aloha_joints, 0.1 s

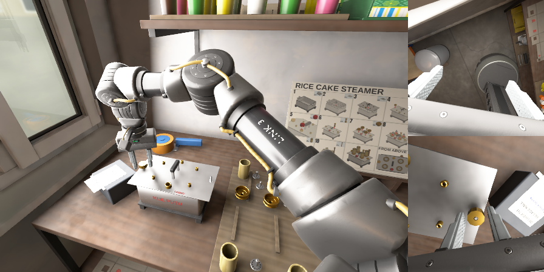R joints 111 7 -119 60 -78 31 164, 643 -158 131, 0 0 -100, 38 93 0, 38. L joints -9 135 30 126 -72 44 155, 361 396 281, 0 0 -100, 10 -99 0, 110. Torso joints 603. Base. Head -34 32. Camera 124 -50 541, 70 -48 -53, -56 -83 0
[-0.156, 2.349, 0.524, 2.196, -1.252, 0.763, 2.704, 1.00, 1.940, 0.120, -2.069, 1.053, -1.362, 0.535, 2.856, 0.34, 0.603, 0.000, 0.000, 0.000, -0.600, 0.553]

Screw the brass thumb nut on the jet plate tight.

[-0.155, 2.349, 0.523, 2.195, -1.252, 0.764, 2.703, 1.00, 1.963, 0.114, -2.124, 1.077, -1.308, 0.574, 2.698, 0.34, 0.602, 0.000, 0.000, 0.000, -0.600, 0.553]
